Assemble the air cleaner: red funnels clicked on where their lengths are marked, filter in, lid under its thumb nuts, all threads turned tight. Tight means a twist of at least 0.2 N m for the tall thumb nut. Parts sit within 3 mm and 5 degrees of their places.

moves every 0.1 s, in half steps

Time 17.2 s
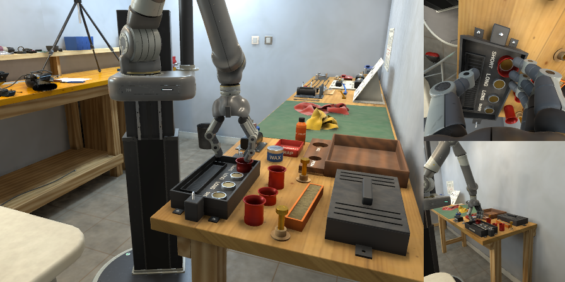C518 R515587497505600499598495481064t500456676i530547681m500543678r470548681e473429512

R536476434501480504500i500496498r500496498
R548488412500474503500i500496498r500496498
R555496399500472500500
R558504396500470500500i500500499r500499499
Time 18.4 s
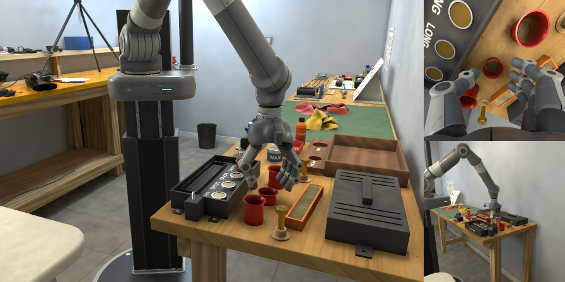C518 R537596459503600501598497519064t500456676i530543678m500543678r470542678e476452486

hold
hold
hold
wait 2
R497500497
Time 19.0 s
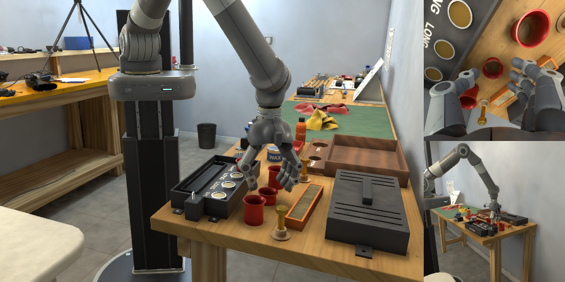C518 R537596459504600501598496519064t500456676i530543678m500543678r470542678e476452486

hold
R499500501
hold
hold
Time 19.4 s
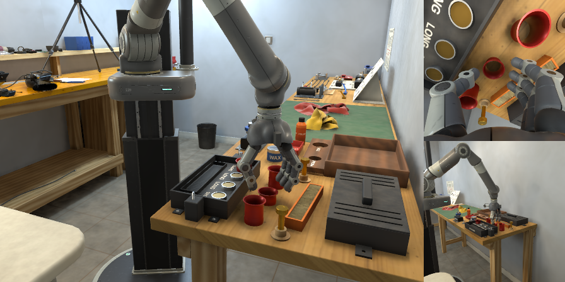C518 R536596459504600501598496519064t500456676i530543678m500543678r470542678e476452486

R500508500500498500500
R499518501
R499524501e504516490
R500524500e504516490
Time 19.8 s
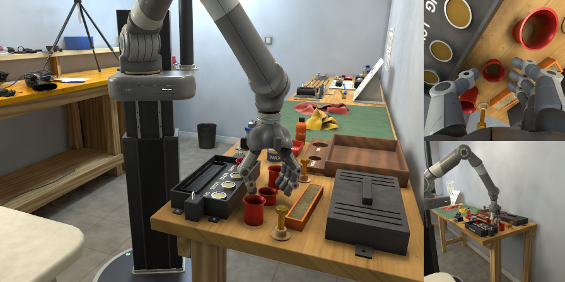C518 R536600459503600501598496520064t500456676i530543678m500543678r470542678e477454485

R500514500e506510494
R500504500e501502499
hold
hold
Rt500504500i500496500m500495500r500496500
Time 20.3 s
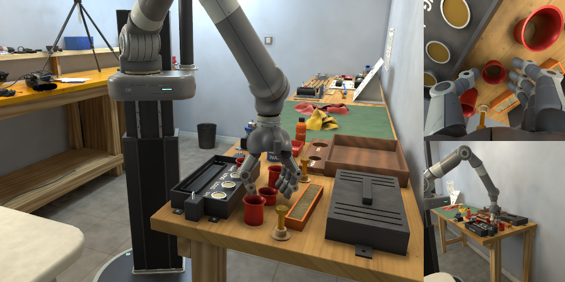C518 R536602459504600501598496520064t500456676i530543678m500543678r470542678e478455484

Rt500512500i500488500m500488500r500488500
Rt500512500i500488500m500488500r500488500
Rt500513500i500488500m500487500r500487500
Rt500499499i500488500m500499499r500487500
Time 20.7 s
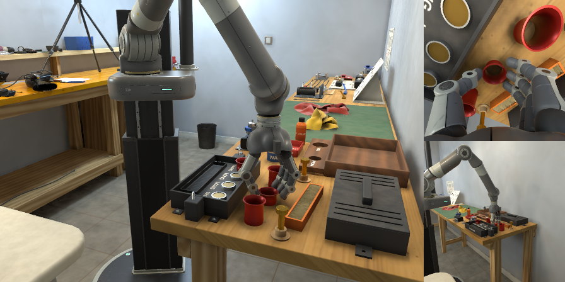C518 R536602459504600501598496520050t500463677i530531678m500536679r470530678e477455484

Rt500498499i500488500r500487500
Ri500487500r500488500
Rt500506499i500501499m500496499r500501499
Rt500512498i500503499m500495499
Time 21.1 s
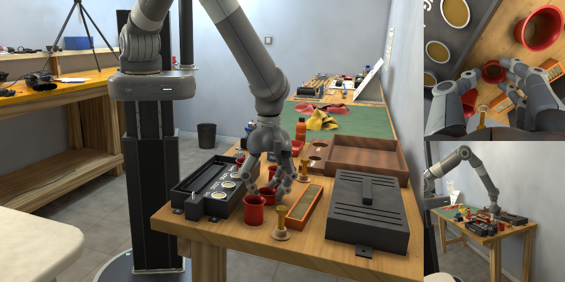C518 R536602459504600501598496520052t500460676i530519678m500535678r470519679e478455484

Rm500494499
R500498500t500510498i500500499m500493499r500500499
R500486500t500509498m500490498r500497499
R497468500t500509498i500498499m500489498r500496499
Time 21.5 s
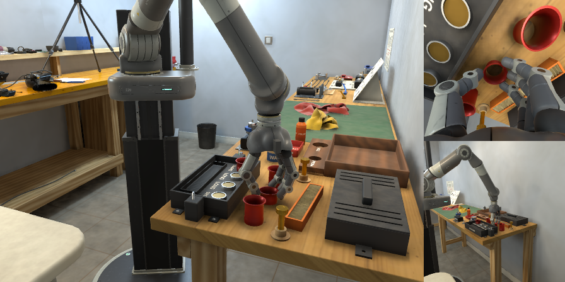C518 R536600459504600501598496520049t500465676i530523677m500537678r470523678e477454484

R486446497500504500500t500510498
R473432493500508500500
R451434487500516500500
R427448479500522500500
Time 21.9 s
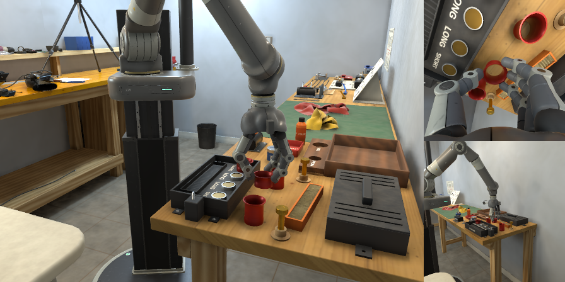C518 R530587457504600500599496513049t500465676i530522677m500537678r470522678e469445489

R407466473500528500500
R397486469501530501500
R407504473501528501500
R427518479501522501500
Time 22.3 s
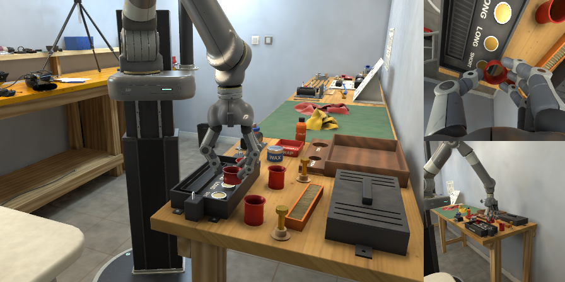C518 R509583451504600499600496492049t500465676i530522677m500537678r470522678e457438491

R456524487500512500500
R480526494500506500500
R493518498
R500510500
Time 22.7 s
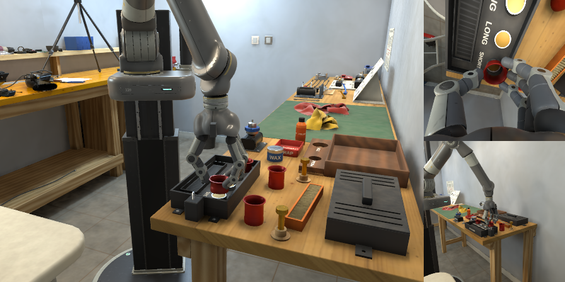C518 R503588449504600499599496485049t500465676i530522677m500537678r470522678e456440489

R500504500
R500502500
hold
hold
hold
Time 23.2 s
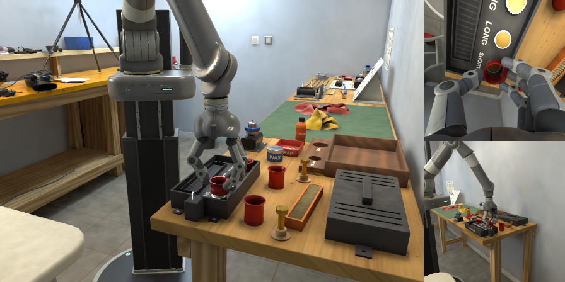C518 R503589449504600499599496485049t500465676i530522677m500537678r470522678e456440488

R497506500501500499500
R494514500503500497500
R496520501503500497500
R499520501
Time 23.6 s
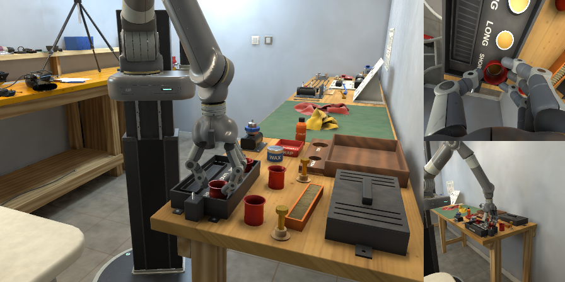C518 R502592449505600501599495485049t500465676i530522677m500537678r470522678e455442486

R501512501
Rm500488498r500498500
hold
hold
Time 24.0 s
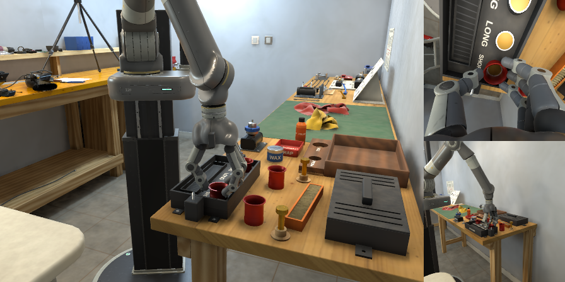C518 R502593449505600501599495485049t500465676i530522677m500537678r470523678e456443485

Rt500505499i500499500m500494499r500499499
Rt500499500i500500501m500499500r500500499
Rt500498500i500502500m500501500r500502500
R499498499t500497500i500503500m500503500r500503500
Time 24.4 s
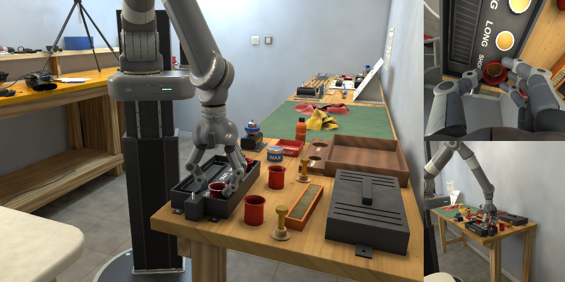C518 R502593449505600501599495485052t500463676i530523677m500539679r470524678e456443485

R494488500t500497500i500504500m500504500r500504501
R487476501t500493500i500513500m500508500r500512500
R469474505499500501500t500493500i500516500r500517500
R452482508497500503500t500495500m500503500
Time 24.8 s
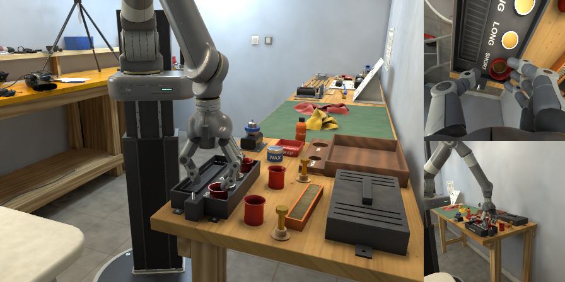C518 R497589450504600500599496485065t500457676i530537678m500546679r470537678e453440488

R459498506i500508500m500498499
R476512504
R489520500m500497500
R497522500
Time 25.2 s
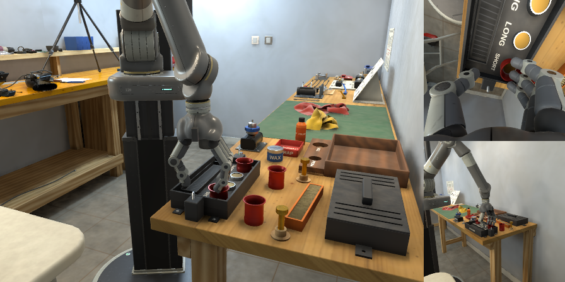C518 R493591450504600500599496486064t500456676i530541677m500543678r470542677e451439488

R499520501499500501500m500499500
R497528500i500502501
R497532500
R496536501i500502503r500502502
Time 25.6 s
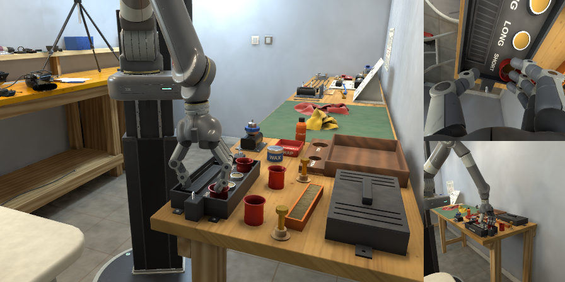C518 R493592450507600498599493486063t500456676i530541675m500542678r470540676e450439488

Ri500503504r500503503
R494534500504502510500
Ri500504504r500504503
Ri500504504r500504503
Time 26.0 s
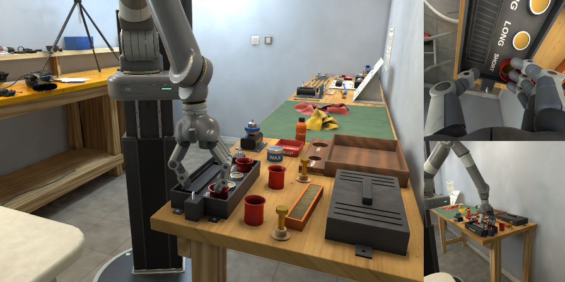C518 R493592450509600498599491486063t500456676i530541676m500542678r470541677e448440487

R497532500i500504504
R499520501r500504504
R500506500i500504504
R507488499503498511500r500504503
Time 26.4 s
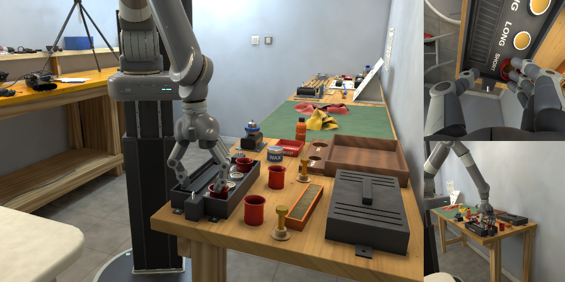C518 R492591451507600499599493486063t500456676i530543680m500542678r470543680e448439488

R520474492501492510500
R541470479498482507500i500499499r500500499
R564478466499470504500i500497498r500497498
R584490455500458503500r500497498
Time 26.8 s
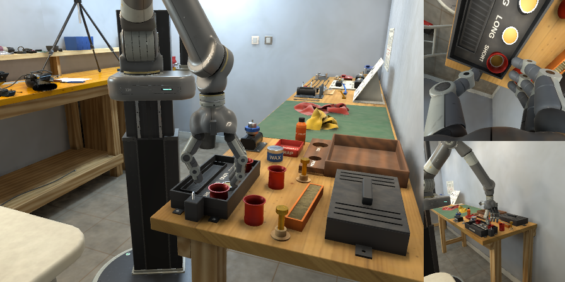C518 R503586445504600500600496505063t500456676i530543679m500542678r470543679e452440488

R597496448501450501500
R590502452500454500500i500500499
R574506462499462499500r500500499
R551512475499474499500
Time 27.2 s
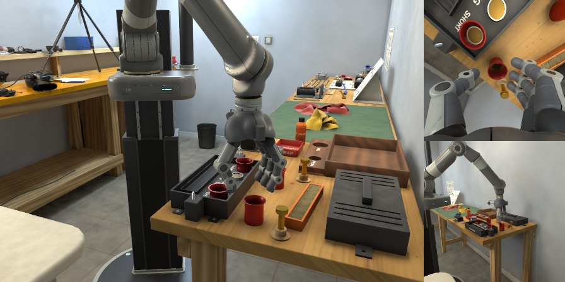C518 R522586435503600502593497536063t500456676i530542678m500542678r470542678e460451480

R527516485500486500500
R510516493
R501512499499500499500
R499508499
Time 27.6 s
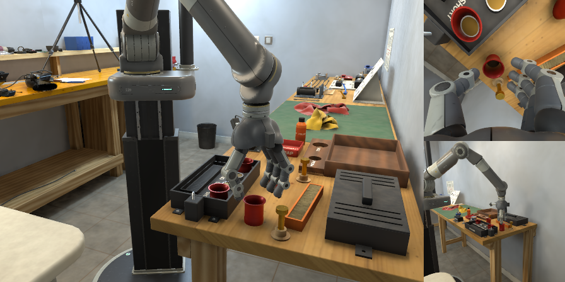C518 R524589434503600502592497540063t500456676i530543678m500542678r470542678e462455477

hold
hold
hold
R499510501
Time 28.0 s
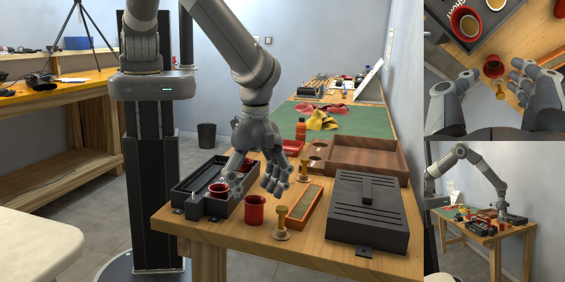C518 R524590434503600501592497540063t500456676i530543678m500542678r470542678e462455477

R499518501
R497524500
R499524499
R500514500
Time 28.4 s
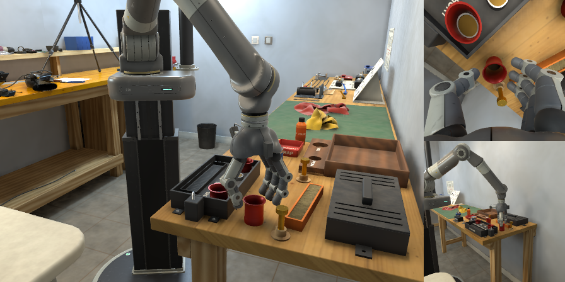C518 R524595434503600502592497540063t500456676i530543678m500542678r470542678e463458475

hold
R501500501
hold
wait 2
Rt500509500i500492500m500492500r500492500
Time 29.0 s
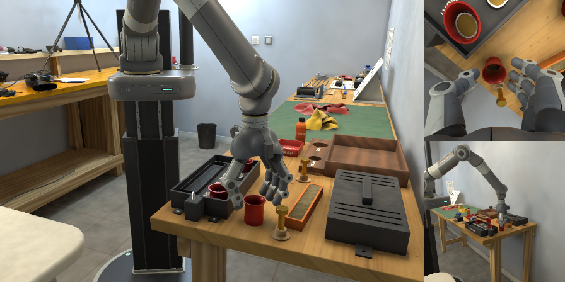C518 R524595434503600501592497540063t500456676i530543678m500542678r470542678e463458475

Rt500512500i500488500m500488500r500488500
Rt500512500i500488500m500488500r500488500
Rt500504500i500488500m500498500r500488500
Rt500499499i500488500m500500499r500488500
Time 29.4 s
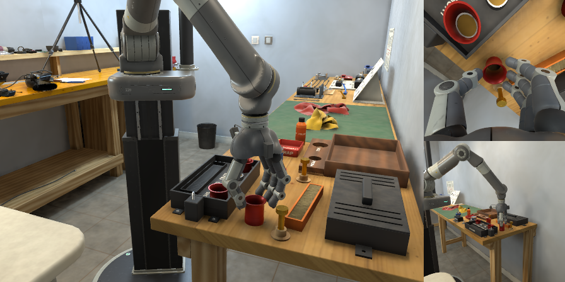C518 R524595434503600501592497540050t500463677i530530678m500537679r470529678e463458475

Ri500488500m500500499r500488500
Rt500502499i500492500m500499499r500493500
Rt500507499i500502500m500497500r500502500
Rt500511498i500503499m500495499r500503499
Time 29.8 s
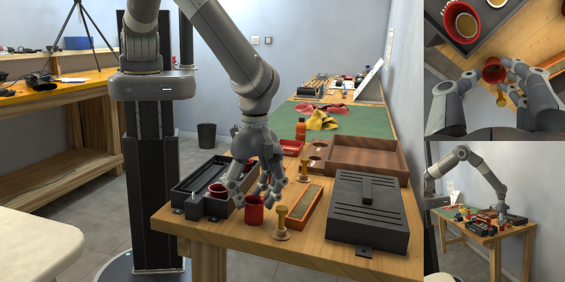C518 R524595434503600501592497540051t500462676i530521679m500537678r470521678e463458475

Rt500513497i500500498m500494499r500500498
R500492500i500497498m500493499r500497498
R500478500t500509498i500496499m500491499r500496499
R496456507
